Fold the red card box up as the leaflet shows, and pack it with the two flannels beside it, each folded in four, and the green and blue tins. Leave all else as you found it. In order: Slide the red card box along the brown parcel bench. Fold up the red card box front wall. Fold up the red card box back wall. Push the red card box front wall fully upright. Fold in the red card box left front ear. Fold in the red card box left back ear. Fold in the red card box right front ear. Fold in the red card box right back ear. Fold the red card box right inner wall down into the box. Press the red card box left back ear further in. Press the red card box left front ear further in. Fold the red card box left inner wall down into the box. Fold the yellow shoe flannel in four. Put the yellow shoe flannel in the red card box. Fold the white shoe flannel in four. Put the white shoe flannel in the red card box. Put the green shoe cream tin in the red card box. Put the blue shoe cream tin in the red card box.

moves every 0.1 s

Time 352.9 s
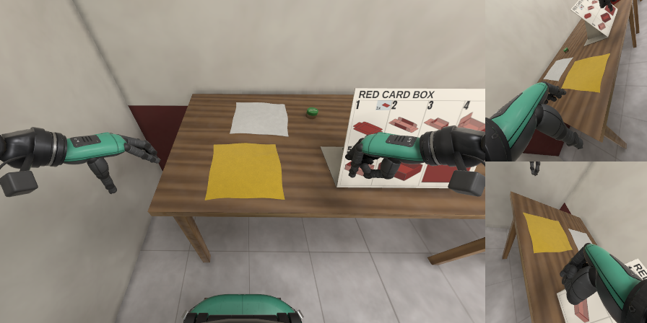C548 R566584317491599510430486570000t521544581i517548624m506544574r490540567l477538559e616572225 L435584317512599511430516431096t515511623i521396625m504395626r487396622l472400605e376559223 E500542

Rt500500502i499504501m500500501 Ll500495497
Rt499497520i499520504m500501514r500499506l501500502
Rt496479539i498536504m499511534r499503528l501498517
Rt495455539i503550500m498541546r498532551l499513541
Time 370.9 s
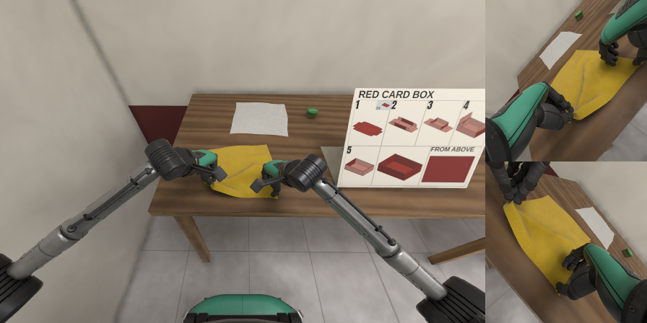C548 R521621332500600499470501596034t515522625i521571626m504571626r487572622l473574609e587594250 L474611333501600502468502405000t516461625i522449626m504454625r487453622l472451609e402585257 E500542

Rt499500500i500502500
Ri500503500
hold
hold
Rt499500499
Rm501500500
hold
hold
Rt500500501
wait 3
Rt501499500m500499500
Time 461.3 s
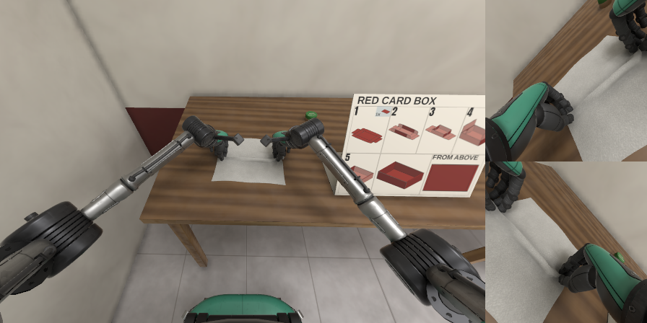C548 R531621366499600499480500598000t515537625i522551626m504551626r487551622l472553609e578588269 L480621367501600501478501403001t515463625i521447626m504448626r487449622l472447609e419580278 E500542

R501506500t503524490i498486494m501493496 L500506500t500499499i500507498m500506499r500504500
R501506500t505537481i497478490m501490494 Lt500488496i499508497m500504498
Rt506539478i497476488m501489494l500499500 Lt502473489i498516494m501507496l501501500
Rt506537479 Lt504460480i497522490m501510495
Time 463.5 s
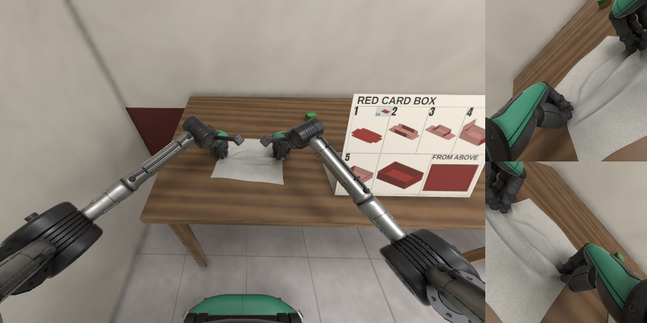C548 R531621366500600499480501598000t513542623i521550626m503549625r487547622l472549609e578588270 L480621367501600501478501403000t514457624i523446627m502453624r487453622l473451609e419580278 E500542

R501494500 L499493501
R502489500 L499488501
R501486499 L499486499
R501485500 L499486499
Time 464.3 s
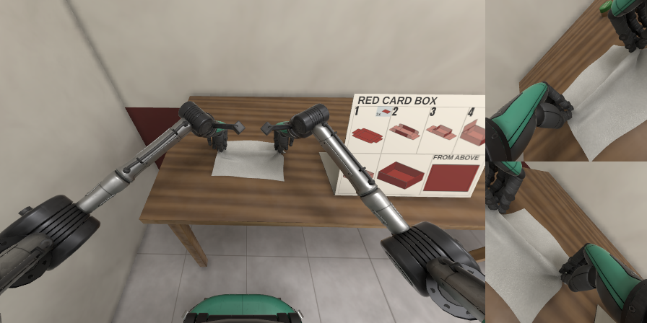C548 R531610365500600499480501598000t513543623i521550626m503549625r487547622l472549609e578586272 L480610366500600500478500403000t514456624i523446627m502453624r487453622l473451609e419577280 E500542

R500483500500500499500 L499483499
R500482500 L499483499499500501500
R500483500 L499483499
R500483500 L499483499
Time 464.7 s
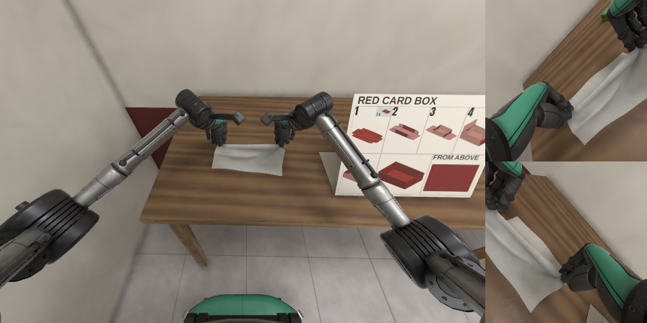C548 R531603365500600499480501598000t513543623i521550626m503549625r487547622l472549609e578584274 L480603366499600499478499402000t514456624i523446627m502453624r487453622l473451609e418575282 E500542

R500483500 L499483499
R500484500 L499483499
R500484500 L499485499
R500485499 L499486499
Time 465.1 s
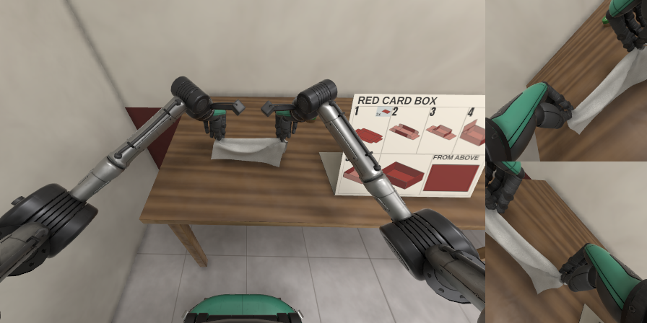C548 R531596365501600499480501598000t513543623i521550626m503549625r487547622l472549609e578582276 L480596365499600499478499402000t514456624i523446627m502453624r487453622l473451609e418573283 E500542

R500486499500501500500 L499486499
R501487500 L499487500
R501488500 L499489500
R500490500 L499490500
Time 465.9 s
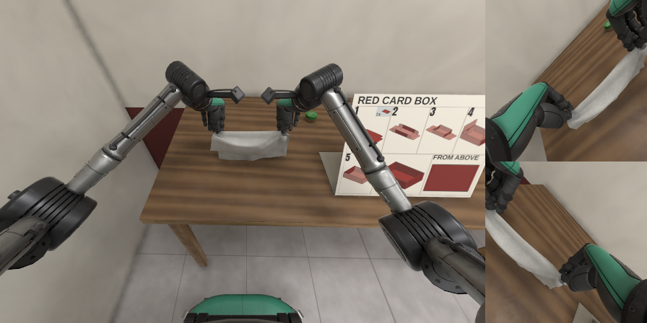C548 R530589365501600499481502598000t513543623i521550626m503549625r487547622l472549609e577580279 L479589365499600499478499402000t514456623i523446627m502453624r487453622l473451609e418571285 E500542

hold
hold
hold
hold
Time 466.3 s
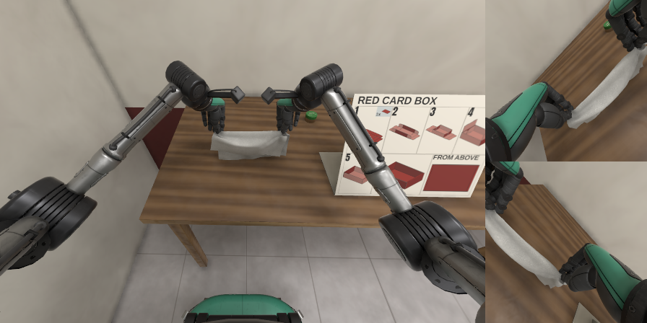C548 R530589365501600499481502598000t513543623i521550626m503550625r487547622l472549609e577580279 L479589365499600499478499402000t514456623i523446627m502453624r487453622l473451609e418571285 E500542

hold
hold
hold
hold
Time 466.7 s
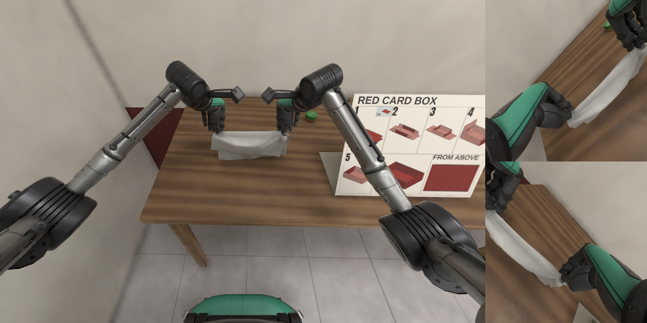C548 R530589365501600499481502598000t513543623i521550626m503549625r487547622l472549609e577580279 L479589365499600499478499402000t514456623i523446627m502453624r487453622l473451609e418571285 E500542

hold
hold
hold
hold
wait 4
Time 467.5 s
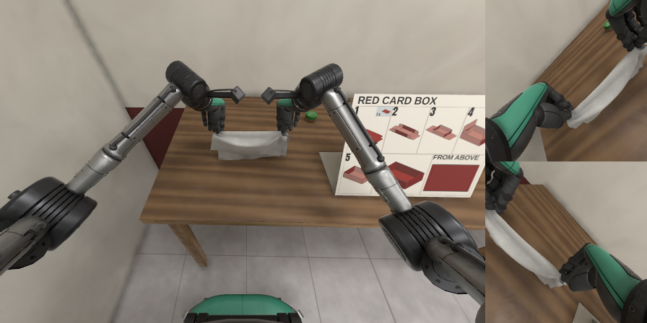C548 R530589365501600499481502598000t513543623i521550626m503550625r487547622l472549609e577580279 L480589365499600499478499402000t514456623i523446627m502453624r487453622l473451609e418571285 E500542

Rt507533481
hold
hold
hold
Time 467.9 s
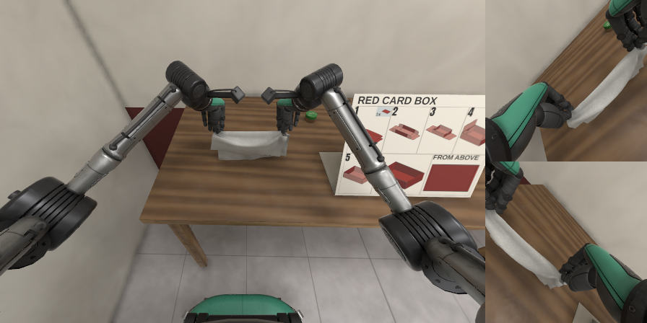C548 R530589365501600499481502598000t513544623i521550626m503549625r487547622l472549609e577580279 L480589365499600499478499402000t514456623i523446627m502453624r487453622l473451609e418571285 E500542

hold
hold
hold
hold
hold
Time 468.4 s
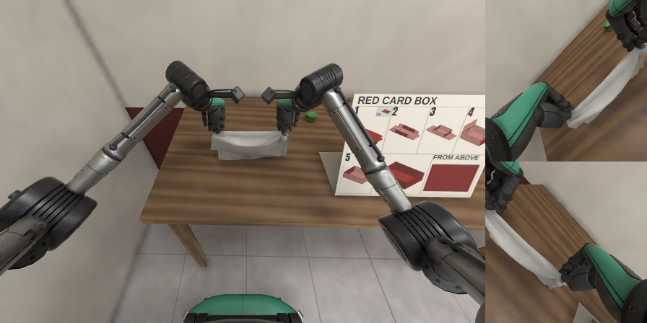C548 R530589365501600499481502598000t513544623i521550626m503550625r487547622l472549609e577580279 L480589365499600499478499402000t514455623i523446627m502453624r487453622l473451609e418571285 E500542

hold
hold
hold
hold
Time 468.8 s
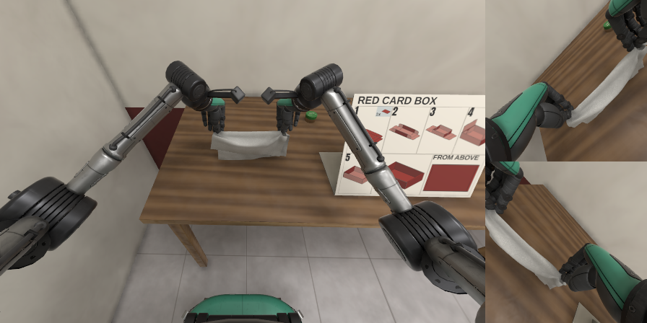C548 R530589365501600499481502598000t513544623i521550626m503549625r487547622l472549609e577580279 L480589365499600499478499402000t514455623i523446627m502453624r487453622l473451609e418571285 E500542

hold
L499500500
hold
hold
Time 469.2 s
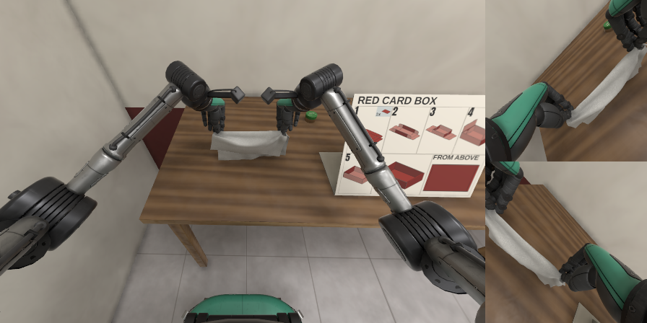C548 R530589365501600499481502598000t513544623i522550626m502550626r487547622l472549609e577580279 L480589365499600499478499402000t513455623i523446627m502453624r487453622l473451609e418571285 E500542

hold
hold
hold
hold
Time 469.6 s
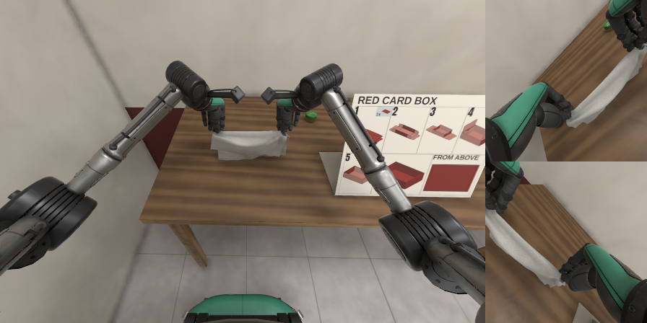C548 R530589365501600499481502598000t513544623i522550626m502550626r487547622l472549609e577580279 L479589365499600499478499402000t513455623i523446627m502453624r487453622l473451609e418571285 E500542

hold
hold
hold
hold
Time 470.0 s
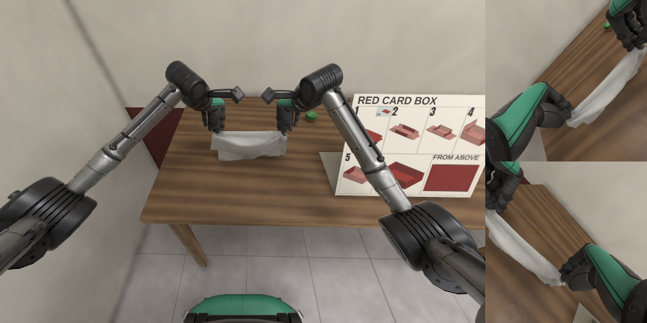C548 R530589365501600499481502598000t513544623i522550626m502550626r487547622l472549609e577580279 L479589365499600499478499402000t513455623i523446627m502453624r487453622l473451609e418571285 E500542

hold
hold
hold
hold
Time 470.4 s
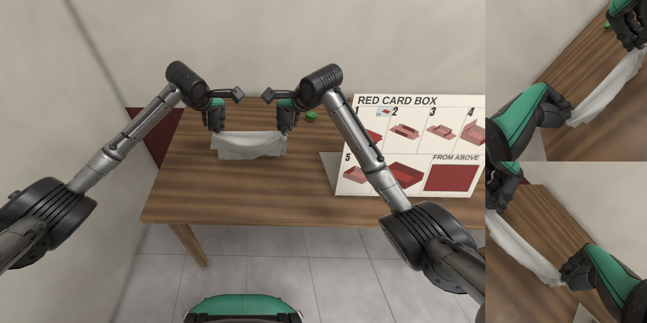C548 R530589365501600499481502598000t513544623i522550626m502550626r487547622l472549609e577580279 L479589365499600499478499402000t513455623i523446627m502453625r487453622l473451609e418571285 E500542

hold
hold
R499497504 L498498504
R498494509 L497495509
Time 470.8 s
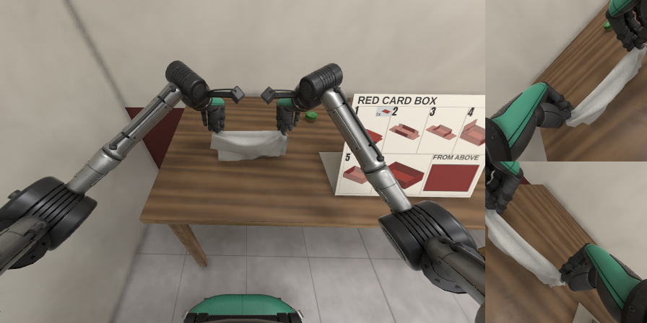C548 R530589365500600499481502598000t513544623i522550626m502550626r487547622l472549609e576579279 L479589366499600499478499402000t513454623i523446627m502452625r487453622l473451609e419570285 E500542

R497493513 L496493513
R496494514 L496494514
R496495515 L496495516
R497497517 L496496517
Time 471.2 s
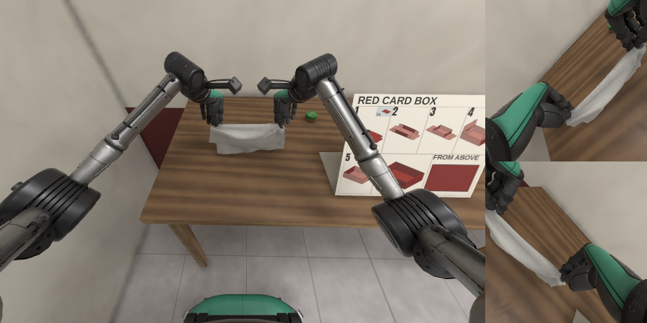C548 R528587371501600498481502598000t513544623i522550626m502550626r487547622l472549609e573576284 L478587371499600499478499403000t513454623i523446627m502452625r487453622l473451609e421568288 E500542

R498498518 L496497518
R499499518 L498499518
R500500517501500500500 L499500517
R501501516 L500501516
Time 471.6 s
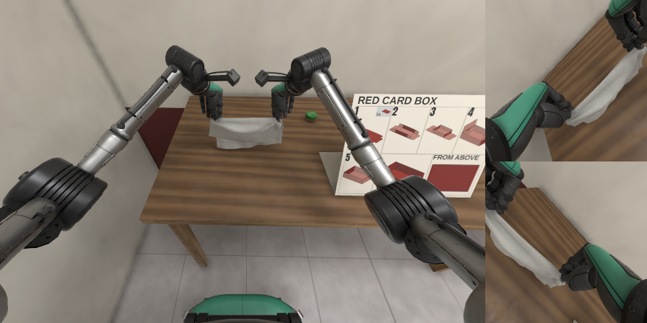C548 R527586379500600498481502598000t513544623i522550626m502550626r487547622l472549609e569572287 L477586379499600499478498403000t513454623i523446627m502452625r487453622l473451609e425565291 E500542

R502501515 L501501515
R503501512 L501501512
R502500507 L500500507
hold
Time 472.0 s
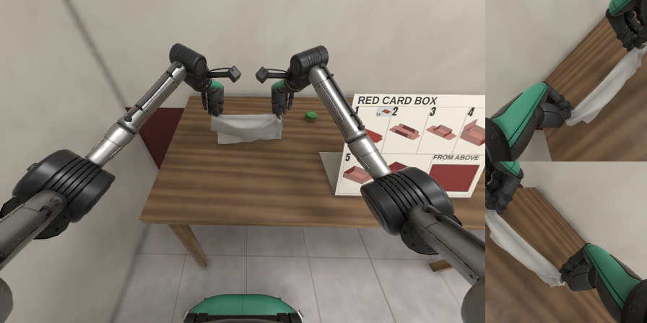C548 R528587384500600499481501598000t513545623i522550626m502550625r487547622l472549609e567569289 L477587384499600499478498403000t513454623i523446627m502452625r487453622l473451609e428562293 E500542

hold
hold
R501504499 L500504499
R501508498 L500508498e495502498
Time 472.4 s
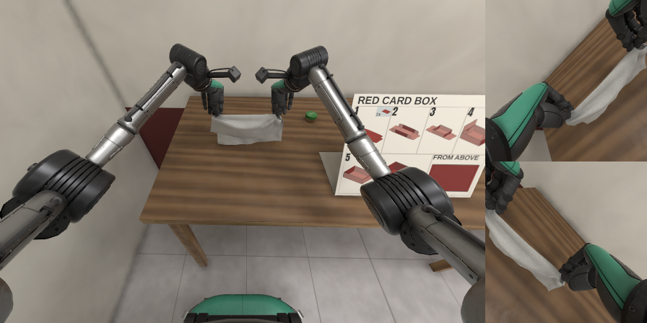C548 R528587384500600499481501598000t514545622i522551626m502550625r487547622l472549609e568570289 L477587384499600499478499403000t513454623i523446627m502452625r487453622l473451609e428563293 E500542

R501511496 L500510496
R501510494 L499510494
R501509492 L499510492
R500509489 L499509490
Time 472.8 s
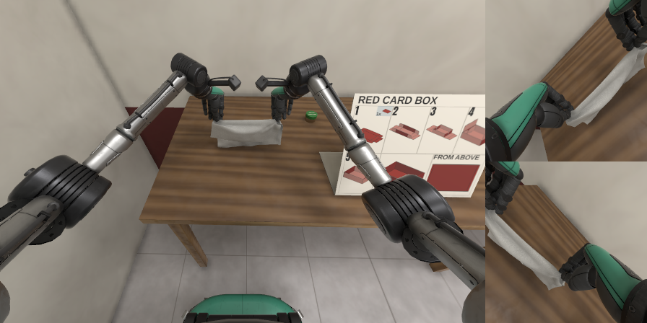C548 R528591382500600499481501598000t514545622i522551626m502550625r487547622l472549609e569573287 L477591382499600499478499402000t513454623i523446627m502451625r487453622l473451609e425565291 E500542

R500510488 L500509488
R500511488 L499510488
R501511488 L499511488
R501511487 L500511488
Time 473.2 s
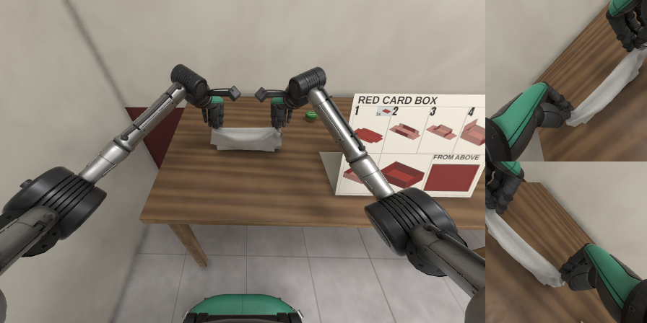C548 R528596376501600499481501598000t514546622i522551626m502550625r487547622l472549609e571577283 L477596377499600499478499402000t513454623i523446627m502451625r487453622l473451609e422569288 E500542

R500512487 L500512487
R500513487 L500513487
R500513487 L499513487
R500513487 L499513487
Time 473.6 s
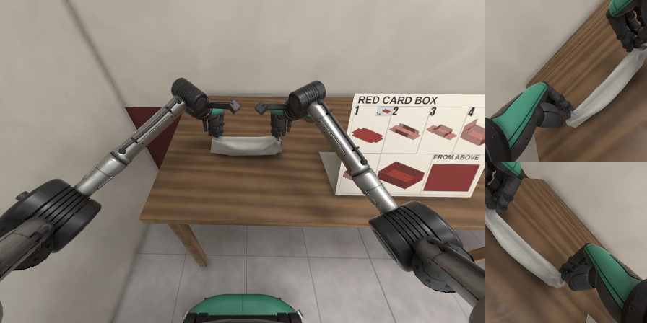C548 R528601371501600499481501598000t514546622i522552626m502550625r487547622l472549609e573582278 L477601371499600499478499402000t512454623i523446627m502451625r487453622l473451609e419572284 E500542

R500512487500499500500 L500512487
R501512487 L500513487
R501512487 L499513487
R500513487 L499512487
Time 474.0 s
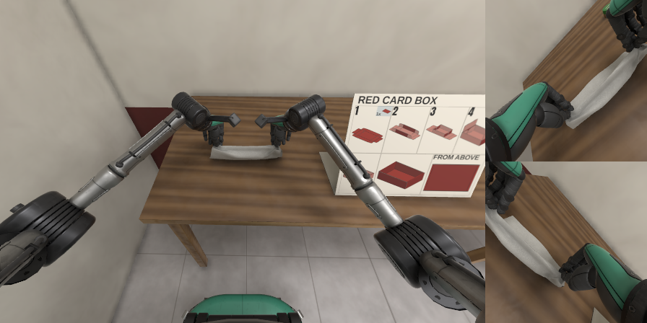C548 R528606366501600499481501598000t514546622i522552626m502550625r487547622l472549609e576585273 L477606367499600499478499402000t512454623i523446627m502451625r487453622l473451609e417576280 E500542

R500512488e507505490 L499512487
R500512488e507504490 L499511488
R500511487 L500511488
R500510488 L500510488
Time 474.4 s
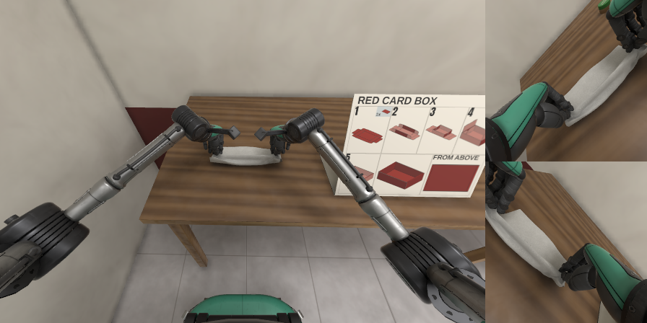C548 R528612360501600499481501598000t514546622i522553626m502550625r487547622l472549609e578588269 L477612361499600499478499402000t512454623i523446627m502451626r487453622l473451609e414579276 E500542

R500509488 L499509488
R500508489 L499508489
R500507489 L500507490
R500506490 L500506490
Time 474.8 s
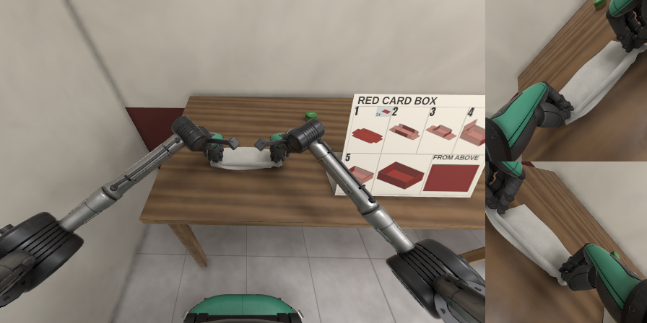C548 R528616355501600499481501598000t514546622i522553626m502550625r487547622l472549609e580590265 L477616356499600499478499403000t512454623i523446627m502451626r487453622l473451609e412581273 E500542

R500505490 L499506490
R500504491 L499504491
R500503495 L500502494
hold
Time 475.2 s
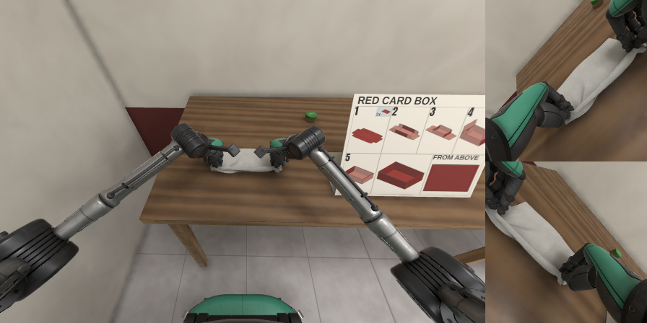C548 R527618352501600499481501598000t514546622i522553626m502551626r487547622l472549609e581591262 L477618352499600499478499402000t512454623i523446627m502451626r487453622l473451609e411582271 E500542

R501500500
hold
hold
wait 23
Lt507474485i496522490m503508495r500497500l499497501
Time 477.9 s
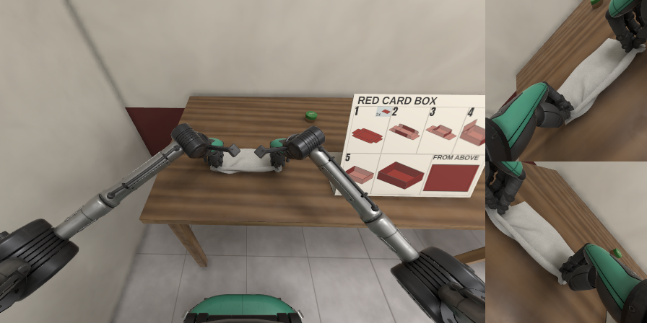C548 R528618352501600499481501598000t514547621i522553626m502551626r487547622l472549609e581591262 L477618352499600499478499403000t512453623i523446627m502451626r487453622l473451609e411582271 E500542

Lt504495497i498505497m502494500r499489501l498489501
Lt503517502i499489500m501484501r499477502l499480500
Lt503524503i499485500m500485500r500484500l500484500
Lt503525502i498483499m501486499r501492499l501491499
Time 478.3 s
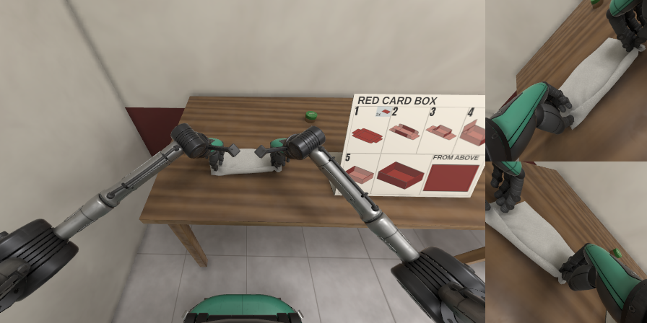C548 R528618352501600499481501598000t513548621i522553626m503549625r487547622l472549609e581591262 L477618352499600499478499402021t515471625i522434627m503435626r487433623l471432610e411582271 E500542

Lt500511500i499492499m501493499r501496498l501495499
Lt500502499i500499499
hold
Rt507527484 L500500500t500499500i500501500r500499500
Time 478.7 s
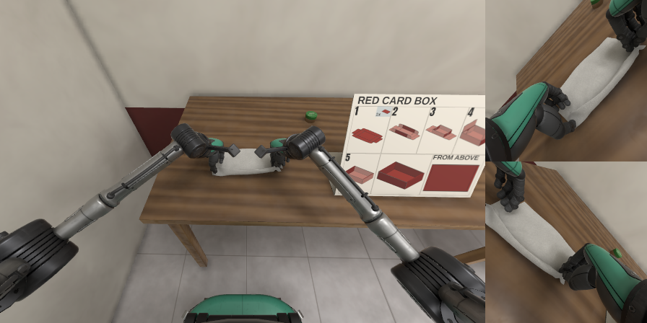C548 R528618352501600499481501598000t513550621i522552626m503548625r487547622l472549609e581591262 L477618352499600499478499403032t515477624i521430625m504430625r488430621l472429609e411582271 E500542

hold
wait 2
L500500499
L500500497
L500499496
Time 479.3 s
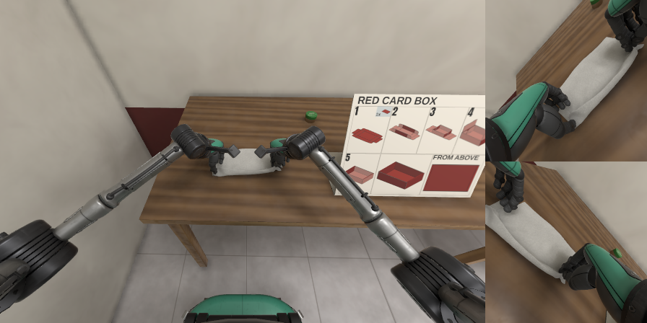C548 R528618352501600499481501598000t513550621i522552626m503549625r487547622l472549609e581591262 L477618352499600499478499403031t515476624i521430625m504430625r488430621l472429609e411582270 E500542

L499499495
L499499495
L499498495
L499498496
